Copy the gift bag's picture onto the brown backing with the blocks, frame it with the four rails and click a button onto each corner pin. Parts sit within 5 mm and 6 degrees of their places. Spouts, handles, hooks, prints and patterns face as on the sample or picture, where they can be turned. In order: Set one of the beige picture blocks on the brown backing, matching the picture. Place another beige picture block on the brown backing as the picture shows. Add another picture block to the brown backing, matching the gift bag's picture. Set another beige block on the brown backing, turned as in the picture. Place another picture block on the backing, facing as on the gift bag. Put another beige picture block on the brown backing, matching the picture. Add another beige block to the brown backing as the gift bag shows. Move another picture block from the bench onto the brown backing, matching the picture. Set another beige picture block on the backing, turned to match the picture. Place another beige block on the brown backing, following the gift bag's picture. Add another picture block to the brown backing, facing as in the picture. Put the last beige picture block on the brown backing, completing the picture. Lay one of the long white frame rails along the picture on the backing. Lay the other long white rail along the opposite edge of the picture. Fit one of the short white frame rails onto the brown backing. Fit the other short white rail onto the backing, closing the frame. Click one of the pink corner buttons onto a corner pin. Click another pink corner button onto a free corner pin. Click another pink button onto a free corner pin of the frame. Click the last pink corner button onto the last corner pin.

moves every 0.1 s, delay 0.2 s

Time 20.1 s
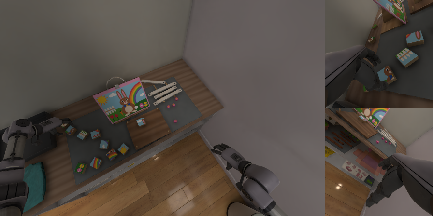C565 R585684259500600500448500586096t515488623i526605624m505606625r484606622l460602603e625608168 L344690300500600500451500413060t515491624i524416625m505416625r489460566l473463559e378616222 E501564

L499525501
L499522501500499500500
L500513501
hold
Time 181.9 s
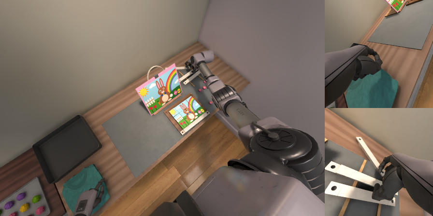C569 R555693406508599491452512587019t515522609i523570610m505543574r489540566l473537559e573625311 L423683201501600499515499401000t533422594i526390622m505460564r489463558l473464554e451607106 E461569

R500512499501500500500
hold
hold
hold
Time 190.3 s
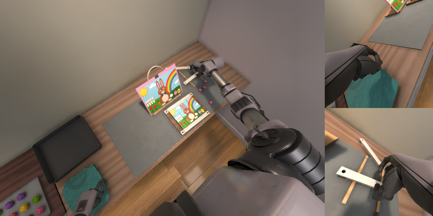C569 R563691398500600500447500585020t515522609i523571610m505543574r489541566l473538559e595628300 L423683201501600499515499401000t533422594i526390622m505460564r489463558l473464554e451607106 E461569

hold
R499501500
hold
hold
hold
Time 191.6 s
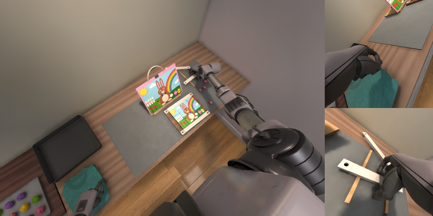C569 R563702398500600500447500585020t515522609i523571610m505543574r489541566l473538559e589630301 L423683201501600499515499401000t533422594i526390622m505460564r489463558l473464554e451607106 E461569

hold
Rt500502500i500498500
Rt500505500i499495500
hold
Ri499495500
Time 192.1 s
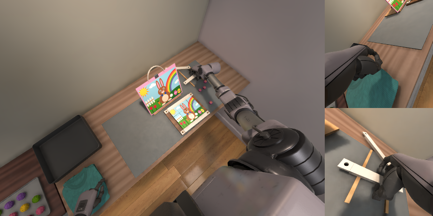C569 R563702398500600500447500585019t515523609i523570609m505543574r489541566l473538559e589630301 L423683201501600499515499401000t533422594i526390622m505460564r489463558l473464554e451607106 E461569

Ri499495500
Rt500501500i499495500
Rt500498500i500499500
Rt501501498i500498498m500500499
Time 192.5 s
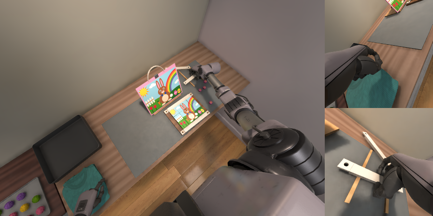C569 R563702398500600500447500585011t515527609i522564610m505543574r489541566l473538559e589630301 L423683201501600499515499401000t533422594i526390622m505460564r489463558l473464554e451607106 E461569

R500500500t501503498i500497498m500500497r500500498l500500498
Rt501505498i500496498r500500497
R500497500t500504499i500496499m500500497l500500497
R500487500m500500497r500500497
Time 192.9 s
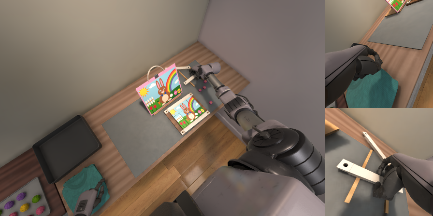C569 R563702398500600500447500585010t516527608i522562609m505543572r489541565l473538558e589630301 L423683201501600499515499401000t533422594i526390622m505460564r489463558l473464554e451607106 E461569

R500475499500499500500t500505499i499495499l500501498
R496468491500496500500t501506498i500494498m500500497r500501497l500501498
R491468479500492500500t501507498i500493497
R484478461499486499500t501509497i499492496m500500498r500501498l500501498
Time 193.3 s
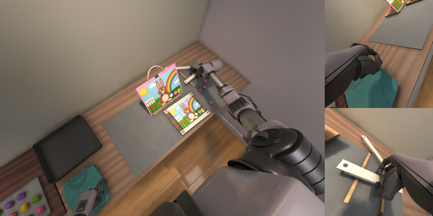C569 R562695397500600500446500584010t515527608i522562610m505543569r489541561l473538555e592630300 L423683201501600499515499401000t533422594i526390622m505460564r489463558l473464554e451607106 E461569

R478487448498480499500m500501498r500501498l500501498
R474493442498478499500
R474493441498478499500t501510497i499491496m500501498r500501498l500501498
R474493441498478499500
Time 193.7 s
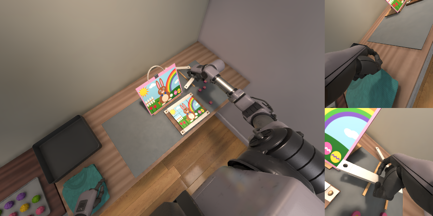C569 R555686380502600500429502570010t515527609i522561610m505544566r488542558l472540553e607626293 L423683201501600499515499401000t533422594i526390622m505460564r489463558l473464554e451607106 E461569

R474493440498477499500m500501498r500500498
R474495442499477499500
R473497441499475499500
R472500441499473499500
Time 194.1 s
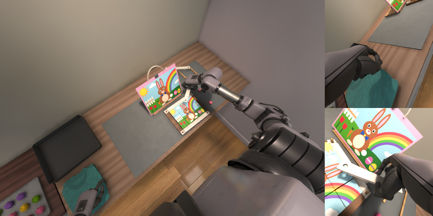C569 R545683355505600500411504545011t515527609i522561610m505545564r488543556l472540551e617624286 L423683201501600499515499401000t533422594i526390622m505460564r489463558l473464554e451607106 E461569

R471503441499471498500
R470506443499470498500
R470508444499469499500
R470510445499469499500
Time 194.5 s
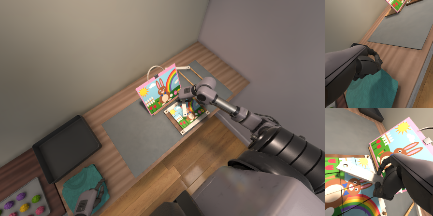C569 R534683331507600502401507508011t515527609i522561610m505545563r488543556l472540551e615630276 L423683201501600499515499401000t533422594i526390622m505460564r489463558l473464554e451607106 E461569

R473512449499471498500
R477511457500475498500
R482509468500481499500
R490505482499489500500
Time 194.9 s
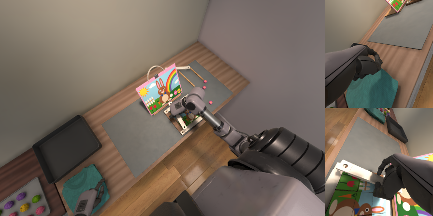C569 R523687309508600505406510466011t515527609i522561610m505545563r488543556l472540551e595646259 L423683201501600499515499401000t533422594i526390622m505460564r489463558l473464554e451607106 E461569

hold
R499500500
hold
R499501500
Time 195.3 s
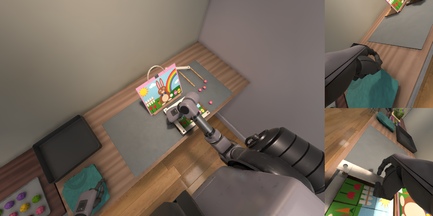C569 R520689302508600506412510454011t515527609i522561610m505545563r488543556l472540551e583650250 L423683201501600499515499401000t533422594i526390622m505460564r489463558l473464554e451607106 E461569

R500507501501501498500
R500514501502502498500
R500514500
R501512500
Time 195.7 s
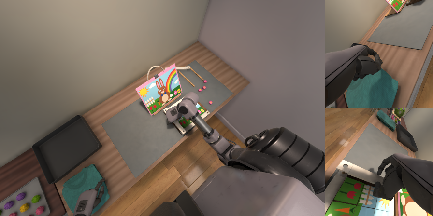C569 R520691303509599507412511455011t515527609i522561610m505545563r488543556l472540551e582651250 L423683201501600499515499401000t533422594i526390622m505460564r489463558l473464554e451607106 E461569

R502507502
R502504502
R502504502
R501505501
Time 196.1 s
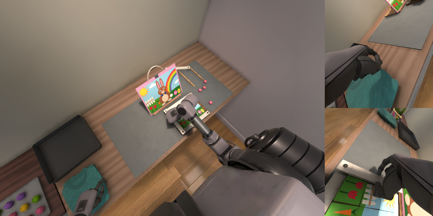C569 R520695303510599507411512455011t515527609i522561610m505545563r488543556l472540551e581651248 L423683201501600499515499401000t533422594i526390622m505460564r489463558l473464554e451607106 E461569

R500504500
hold
hold
Rt501507497i500493496m500500499
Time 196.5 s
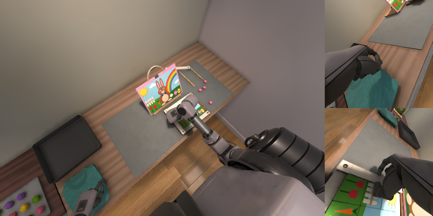C569 R520697303509599507411512456011t515527609i522561610m505545563r488543556l472540551e582651248 L423683201501600499515499401000t533422594i526390622m505460564r489463558l473464554e451607106 E461569

Rt500502499i500497499m500500499
Rt500499500i500501500m500500501
Rm500500501
Rt500499500i500502500
Rt500498500i500502500
Rt500497500i500503500
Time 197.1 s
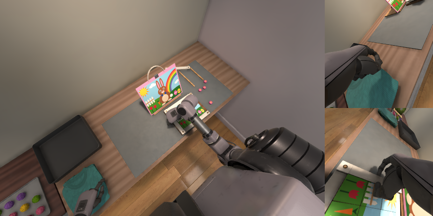C569 R520697303510599507411512456011t515527609i522562610m505545564r488543556l472540551e582651248 L423683201501600499515499401000t533422594i526390622m505460564r489463558l473464554e451607106 E461569

R500499500t500497500
R500492500
R500485500t500501500i500502500m500499504r500499504l500499503
R500480500t500502500m500498507r500498506l500499504
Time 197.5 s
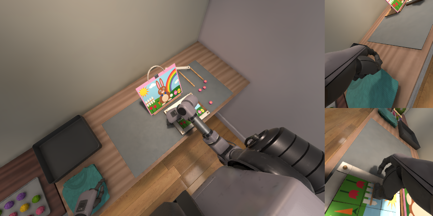C569 R520697303510599507411512456016t515524609i523565610m505545564r488543556l472540551e582651248 L423683201501600499515499401000t533422594i526390622m505460564r489463558l473464554e451607106 E461569

R500480500t501503500i500500499m500499507r500498508l500499504
R500487500m500500506l500499504
R500495501500500499500r500500504l500499504
R500500500r500500502l500499503
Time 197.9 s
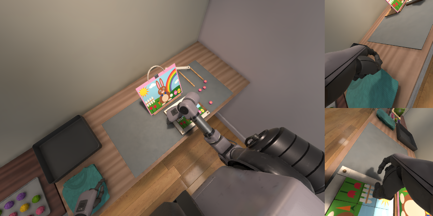C569 R520690303509599508411512456014t515526609i523566610m505543570r489540562l473539555e583650250 L423683201501600499515499401000t533422594i526390622m505460564r489463558l473464554e451607106 E461569

Rm500500501
hold
Lt500507508i500501500m500500501
Lt497528524i500502502m500499503r500499502
Lt491564531i500504502m500498507r500498504l500500502
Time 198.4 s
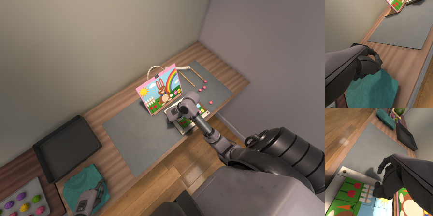C569 R521689303510599508411513456013t516527609i523566609m505544574r489540566l473538559e582650250 L423683201501600499515499401000t533422594i526390622m505460564r489463558l473464554e451607106 E461569

Lt487574521i500505503m500499507r500499504l500499504
Lt485560505m500499506r500499505
Lt490532496m500498504r500499504l500499503
Lt495514496
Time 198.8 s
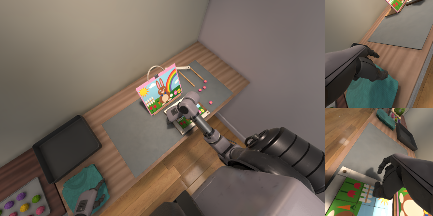C569 R521689303510599508411513456013t516527609i523566609m505544574r489540566l473538559e582650250 L423683201501600499515499401038t525479627i526394624m505458570r489461562l473463556e451607106 E461569

Lr500499501
R501500500
R508498502500506501500
R518494504500515503500
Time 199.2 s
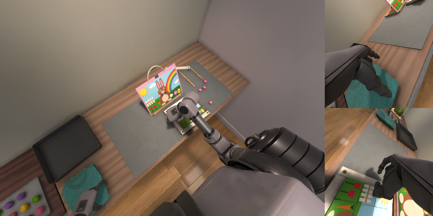C569 R521689303510599508411513456013t516527609i523566609m505544574r489540566l473538559e582650250 L423683201501600499515499401070t516511623i526395625m505456574r489460566l473462559e451607106 E461569

R531491505500523504500
R539488506499529505500
R543489506499533506500
R543492507499533506500
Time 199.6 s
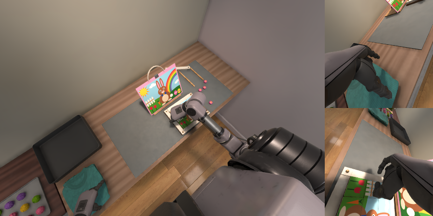C569 R525687304509599506406510468013t516527609i523566609m505544574r489540566l473538559e599645252 L423683201501600499515499401071t516512623i526395625m505456574r489460566l473462559e451607106 E461569

R537496505499529506500
R529499504499524505500
R519500502499515504500
R508501500500506502500
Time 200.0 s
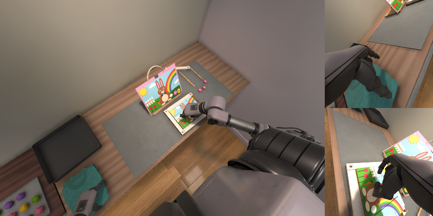C569 R544683307503600501402503518013t516527609i523566609m505544574r489540566l473538559e633616262 L423683201501600499515499401071t516512623i526395625m505456574r489460566l473462559e451606106 E461569

hold
hold
hold
hold
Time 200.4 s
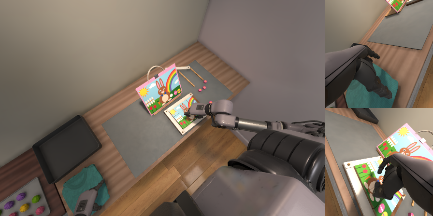C569 R549683308499600500405499531013t516527609i523566609m505544574r489540566l473538559e639606265 L423683201501600499515499401071t516512623i526395625m505456574r489460566l473462559e451607106 E461569

hold
R501499500
hold
hold
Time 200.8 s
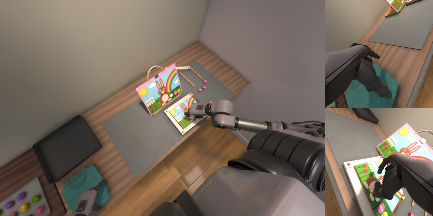C569 R549683308499600500405499531013t516527609i523566609m505544574r489540566l473538559e639606265 L423683201501600499515499401071t516512623i526395625m505456574r489460566l473462559e451607106 E461569

hold
hold
B500498498
B498492489
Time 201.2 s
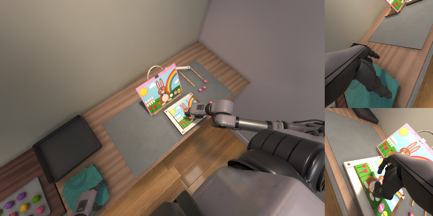C569 R549683308500600500405500531013t516527609i523566609m505544574r489540566l473538559e639605265 L423683201501600499515499401071t516512623i526395625m505456574r489460566l473462559e451607106 E461569

R500500501 B494483476
B490473462
B487464450
B484456439
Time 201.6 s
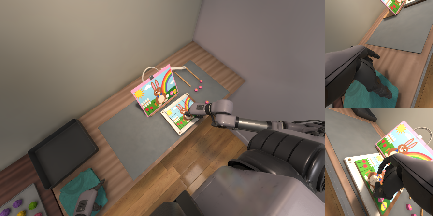C569 R549683308499600500405499531013t516527609i523566609m505544574r489540566l473538559e637605266 L423683201501600499515499401071t516512623i526395625m505456574r489460566l473462559e451607104 E461569

B482451431
B480447425
B479446423
B478444421
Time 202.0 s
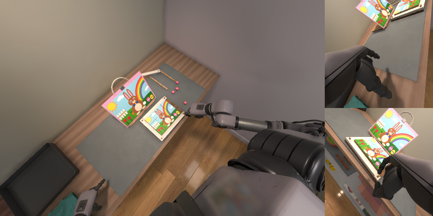C569 R549683308500600500405499531013t516527609i523566609m505544574r489540566l473538559e635605267 L423683201501600499515499401071t516512623i526395625m505456574r489460566l473462559e451607103 E461569

B478446423
B480449428
B483456437
B486463447
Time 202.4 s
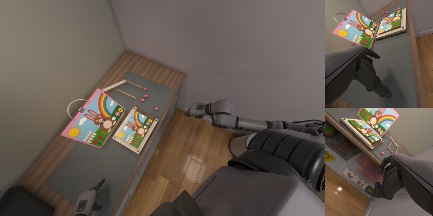C569 R549683308499600500405499531013t516527609i523566609m505544574r489540566l473538559e639605265 L423683201501600499515499401071t516512623i526395625m505456574r489460566l473462559e451607106 E461569

B489470457
B492478469
B496488483
B501496492
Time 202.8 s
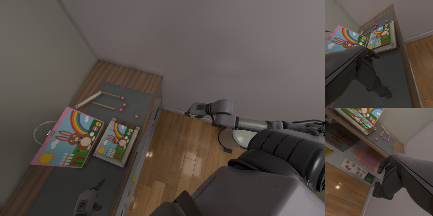C569 R549683308499600500405499531013t516527609i523566609m505544574r489540566l473538559e637605266 L424683201501600499515499401071t516512623i526395625m505456574r489460566l473462559e451607104 E461569

B508499488
B517497476
B525494461
B532491448
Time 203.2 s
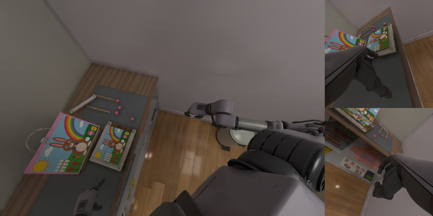C569 R549683308499600500405499531013t516527609i523566609m505544574r489540566l473538559e639605266 L423683201501600499515499401071t516512623i526395625m505456574r489460566l473462559e451607106 E461569

R500500501 B538489438
B543488431
B546487426
B549486422
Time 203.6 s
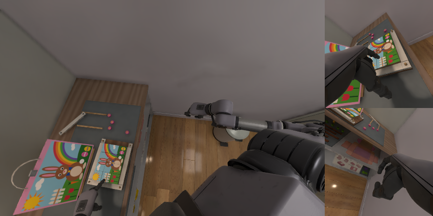C569 R549683308499600500405499531013t516527609i523566609m505544574r489540566l473538559e639605266 L423683201501600499515499401071t516512623i526395625m505456574r489460566l473462559e455607102 E461569

B549486422
B547487423
B543488429
B540489436
